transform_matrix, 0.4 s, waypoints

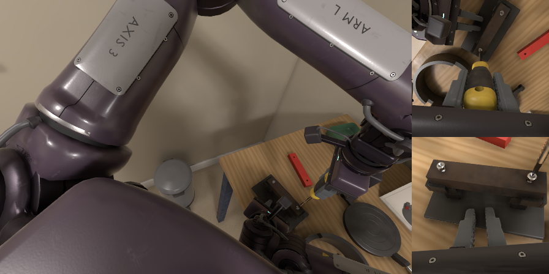R 385 -15 884, 73 -6 -68, -8 -100 0, 13. L 406 -71 1089, 0 0 -100, 100 8 0, 33. Base. Camera 112 43 1506, 48 36 -80, 60 -80 0
right matrix: 0.682 -0.085 0.727 0.385 -0.062 -0.996 -0.058 -0.015 0.729 -0.005 -0.685 0.884; gripper: 0.013
left matrix: -0.084 0.997 0.001 0.406 0.997 0.084 0.000 -0.071 0.000 0.001 -1.000 1.089; gripper: 0.033
base: 0.000 0.000 0.000

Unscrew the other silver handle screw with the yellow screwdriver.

right matrix: 0.694 -0.083 0.716 0.385 -0.059 -0.997 -0.059 -0.016 0.718 -0.001 -0.696 0.876
left matrix: 0.582 0.813 -0.002 0.409 0.813 -0.582 0.003 -0.071 0.001 -0.003 -1.000 1.086; gripper: 0.000
